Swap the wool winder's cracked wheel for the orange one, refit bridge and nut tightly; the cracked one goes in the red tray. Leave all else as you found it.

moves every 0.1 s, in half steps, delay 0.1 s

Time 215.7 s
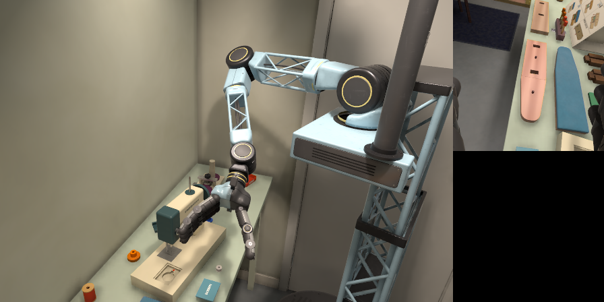C524 R500636413474546415404488523153t500408676i530590678m500590678r470590678e520548573

hold
Ri500503499r500503499
Ri500513494r500513494
Ri500520490r500520490
Ri500528483r500528483
Ri500522485r500522485
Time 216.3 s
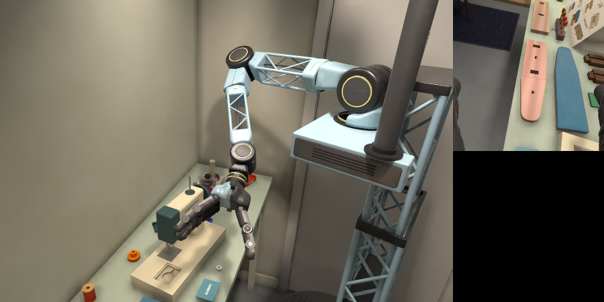C524 R500636413474546415404488523153t500408676i530606671m500590678r470606671e520548573

Ri500512491r500512491
Ri500506495r500506495
Ri500503497r500503497
hold
R500492500t500504500m500497500
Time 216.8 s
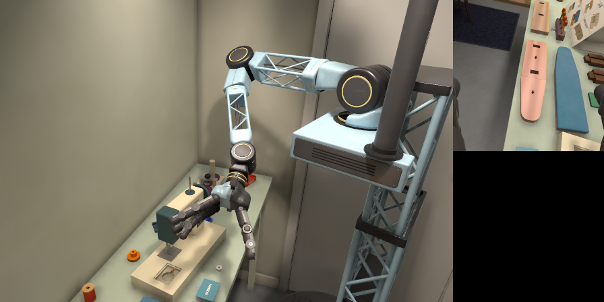C524 R500636413474546415404488523153t500407676i530623658m500590678r470623658e520548573

R499478501t500507500m500493500
R494456509501500499500t500510500m500490500
R486434517501502496500t500510499m500490499
R478422528503506491500t500510499m500490499
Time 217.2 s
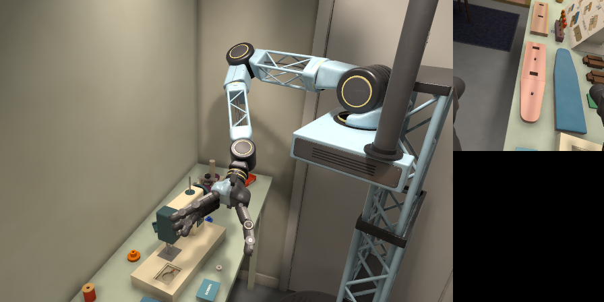C524 R500632413474546415403488523145t500414676i530621660m500583679r470621660e520544573

R469422540504512484500t500508500m500490500e533382510
R462426547507516479500t500507500m500490500e538368501
R458434548507518476500t500506500m500489500
R457442550508520474500t500507500m500495500
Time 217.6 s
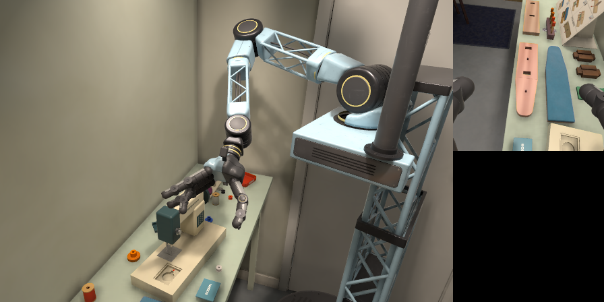C524 R494617421473552419405497530122t500425676i530621660m500570678r470621660e526520575

R454448553508522474500t500507500m500496500
R454452558510524476500t500504500m500497500
R454456561510524476500t500509501i500501499m500477499r500501499
R457460564510526476500t500498500i500504497m500499500r500504497
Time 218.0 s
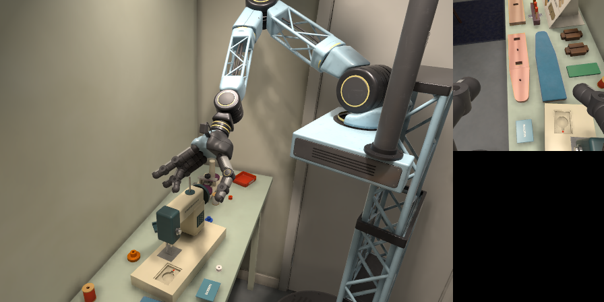C524 R485606432471561427411512545108t500432676i530621660m500563678r470621660e535493570

R458464568510526476500t500501499
R464468574508528477500t500504499m500508500
R467472577510528479500t500503499m500505500
R472480579510530479500m500502500
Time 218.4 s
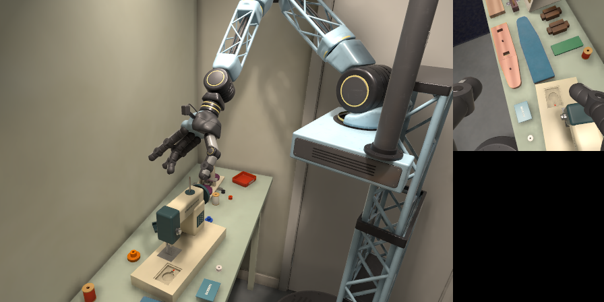C524 R476599446470571436424523561103t500434676i530624658m500560678r470624658e545470560

R477486581510530482500
R481492582510530482500
R488498581508528483500
R491500569508524486500
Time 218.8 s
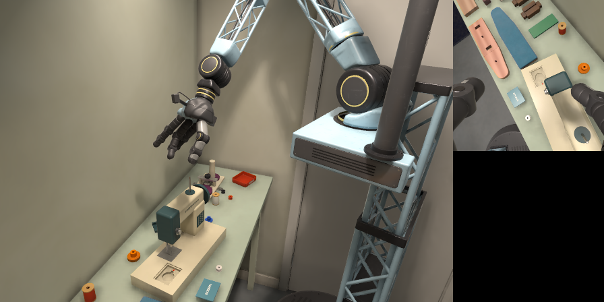C524 R472596462468578447442528577102t500436676i530625657m500562678r470625657e553455548

R495504551507518490500
R499504533506512494500
R502504516503506497500
hold
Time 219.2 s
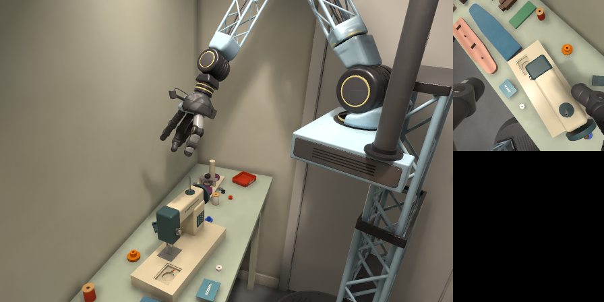C524 R470596474468583454455529585102t500436676i530625657m500562678r470625657e556449540

R500500500
hold
Rt500501500m500499500
R503506511t500505500m500496500
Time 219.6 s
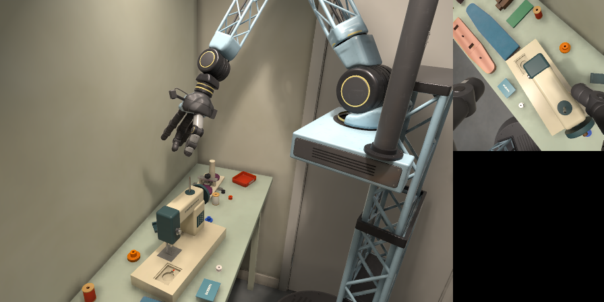C524 R470597474467583455456529585102t500436676i530625657m500562678r470625657e557448540

R507512527500502500500t500508500m500492500
R515522554501510496500t500511500m500490500
R522530575504520490500t500509500m500489500
R525538586507528487500t500507500m500488500
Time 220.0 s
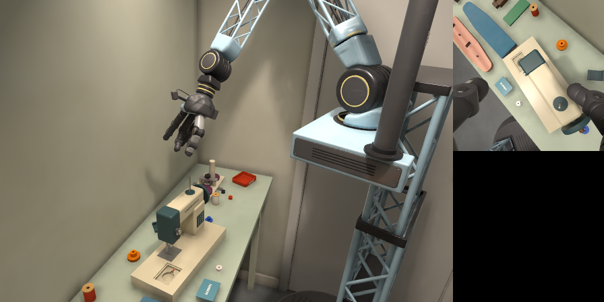C524 R471599479467584456459529586089t500443676i530625657m500555678r470625657e558449542

R525540589510534487500t500505500m500495500
R523540590510538487500t500504500m500495500
R525538589510540487500t500505500m500497500
R525538589510540490500t500505500
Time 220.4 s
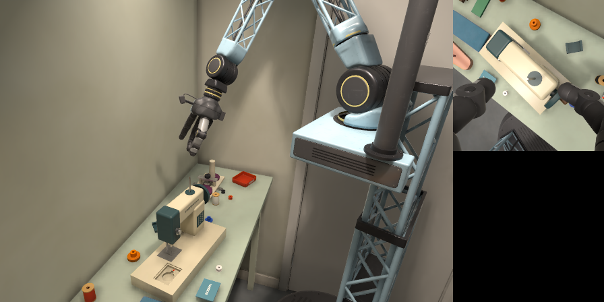C524 R476607497466588468481527594073t500449676i530625657m500546678r470625657e559448541

R525538589511540491500t500500501m500499500
R526540590511540491500t500505500i500498502m500491499r500498502
R525540589510542493500t500501500i500500499m500499500r500500499
R525540589510542496500t500502500i500500499m500498500r500500499
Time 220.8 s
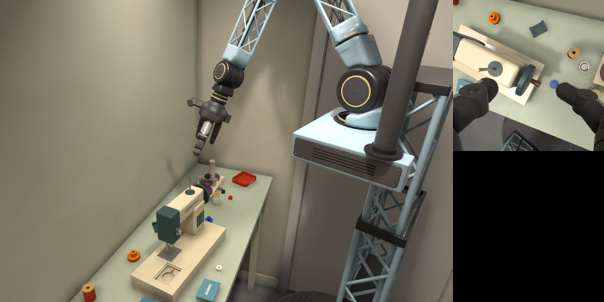C524 R482615515465592482510522597066t500453676i530624657m500542678r470624657e557448539

R525540592511542497500t500501500i500501499m500504500r500501499
R526540590511540497500
R525540589510542499500m500502500
R525540589510542501500
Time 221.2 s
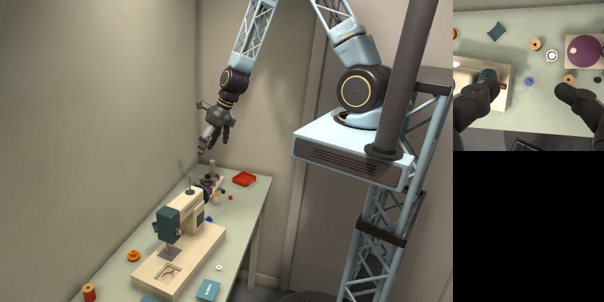C524 R487624536465594500540515590065t500455676i530625656m500542678r470625656e555453546

R525542592510542504500
R525540592510540507500
R523540587510540507500
R523540587510536507500
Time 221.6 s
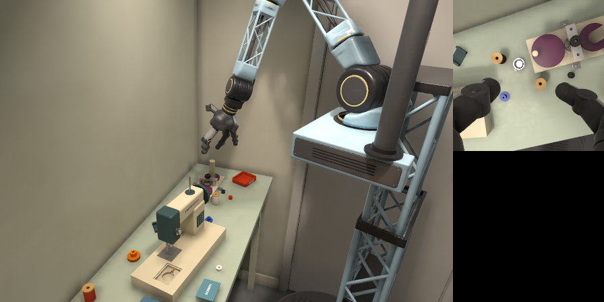C524 R492631552465593514562512578065t500455676i530625657m500542678r470625657e557459556

R523540587507532507500
R520532573506520506500
R515522554503510503500
R509512525
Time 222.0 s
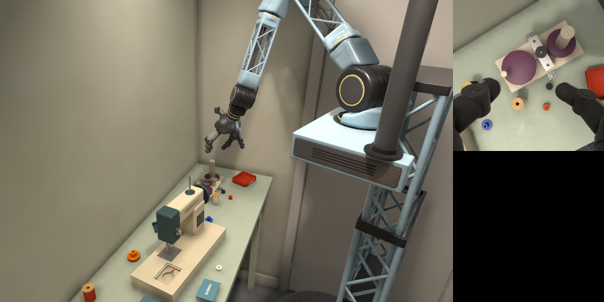C524 R496639570465590525576512564065t500455676i530625657m500542678r470625657e561469569

R503504508
R500500500
hold
hold
R496508504497504500500t500503500m500497500
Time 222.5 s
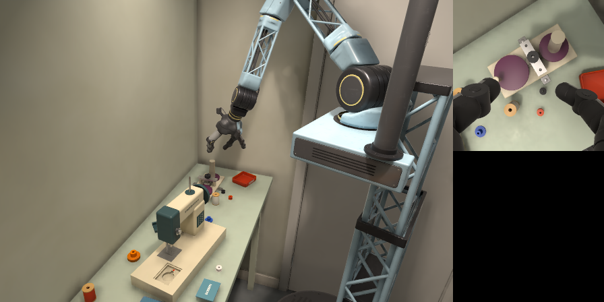C524 R497640573465590526577511563065t500455676i530625657m500542678r470625657e562470571

R490520510494508497500t500506500m500494500
R485530516487516493500t500509500m500491500
R480534517482522490500t500511500m500489500
R480534517479526490500t500505499i500499501m500494499r500499501
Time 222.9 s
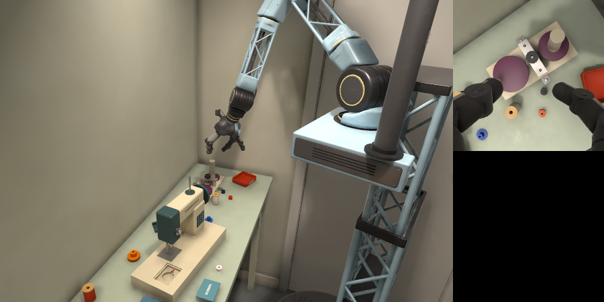C524 R495645575470592523582513556052t500461676i530625657m500536678r470625657e556473570

R482532516480526489500t500517496i500495505m500476493r500495505
R485526513484522490500t500502500i500501500m500499500r500501500
R486516509490514493500t500503500i500501499m500497500r500501499
R494512506494510494500t500497501m500508503
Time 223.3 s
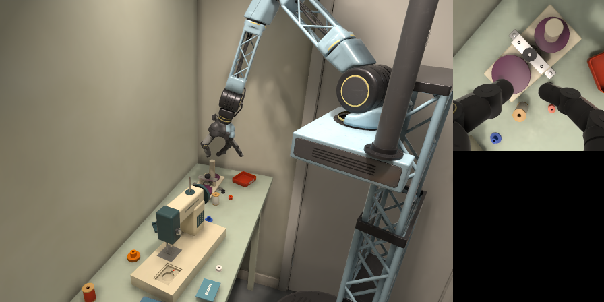C524 R492651578478596516590513541026t500471674i530623659m500520675r470623659e545474563

R497510506496508496500t500499501m500504502
R494510503496508496500i500503497r500503497
R494512503494508494500i500504496r500504496
R494512503494510494500
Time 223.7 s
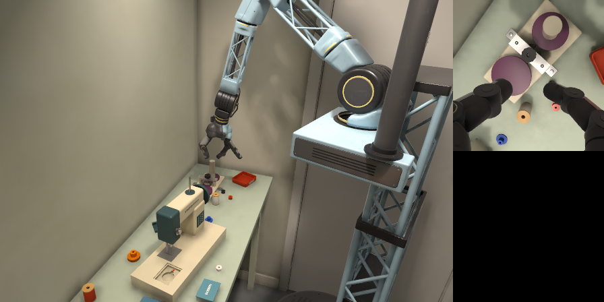C524 R491653579482597513593512535036t500469676i530622660m500528678r470622660e535474554

R493512504494510494500
R492514509494512494500
R490516510493512493500
R489518509493514493500
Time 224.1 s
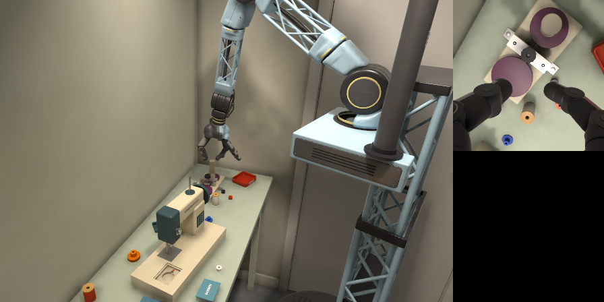C524 R490656580487599509596510526037t500469676i530622660m500528678r470622660e516480534

R490520507491514492500
R490526513490520487500
R483532517489526486500
R482534516490522487500
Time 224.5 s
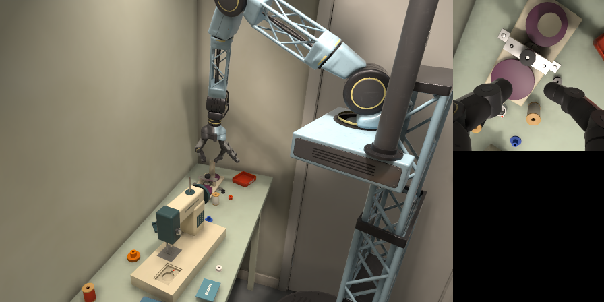C524 R488659582493600505599506516037t500469676i530622660m500529678r470622660e507488526

R487528513494514492500
R496516510
hold
R499500499500500500500
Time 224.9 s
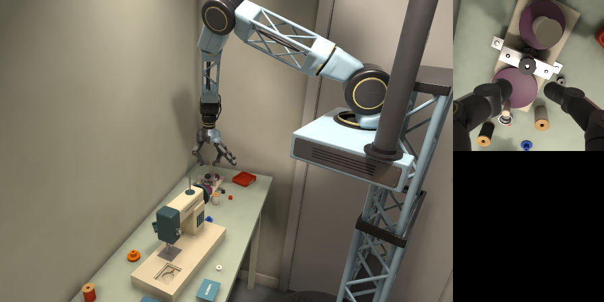C524 R486665585500600500600500504037t500469676i530622660m500529678r470622660e500499521

hold
hold
R499510501500504500500
R499520501500512500500
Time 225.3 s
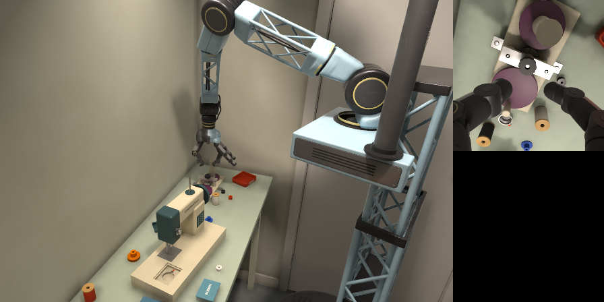C524 R486665584500600500600500504037t500469676i530622660m500529678r470622660e500499521

R500534503500524500500
R499542504500532500500
R500548503500538500500
R499546501500538500500
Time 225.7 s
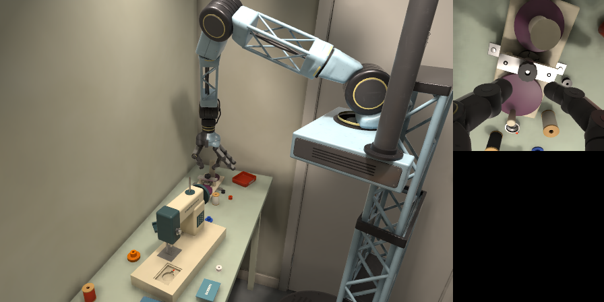C524 R485671585500600500599500490037t500469676i530622660m500529678r470622660e497505522

R500542500501528501500
R500534500501516501500
R500526500
R500520500500502500500
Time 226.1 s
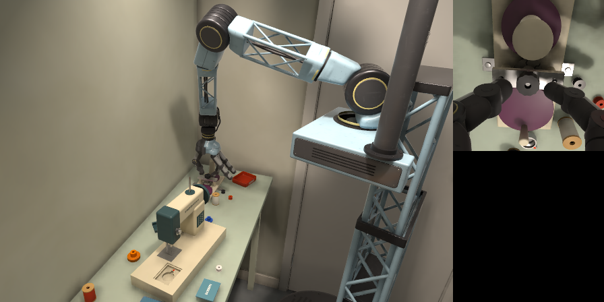C524 R485679585500600500595500470037t500469676i530622660m500529678r470622660e495512523

R500512500
hold
hold
R500502503500516500500t500499500m500501500
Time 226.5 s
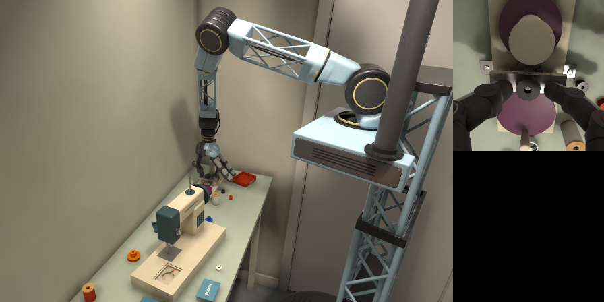C524 R485682585500600500595500469036t500469676i530622660m500529678r470622660e495514523

R500502503500534500500t500498500
R500502503499560501500m500502500
R500500500499574501500e487518473
R501500501500558500500t500497501m500502501
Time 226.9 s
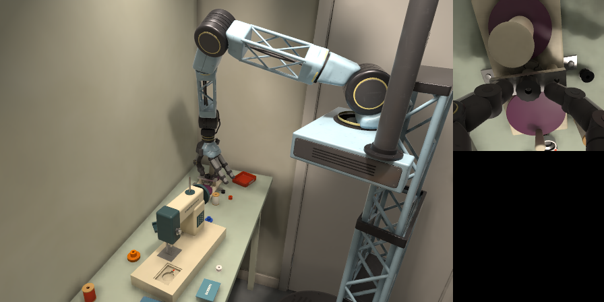C524 R485682586500600500582500443036t500470675i530622660m500529678r470622660e494516522

Rm500501501
Rt500499500
Rt500502500i500503497m500499500r500503497
R500502500t500505500m500495500
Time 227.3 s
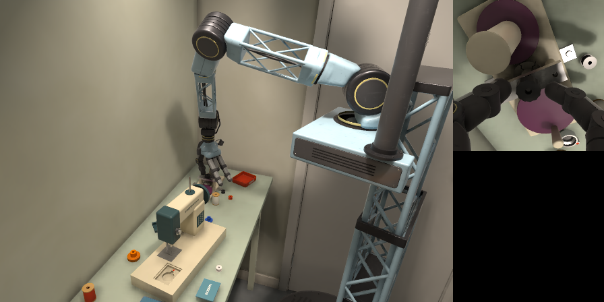C524 R485682586500600500571500429039t500468676i530622660m500530678r470622660e492518518

Rt500509500m500492500
Rt500507500m500493500
Rt500514496i500502498m500479493r500502498
Rt500527488i500498501m500460480r500498501
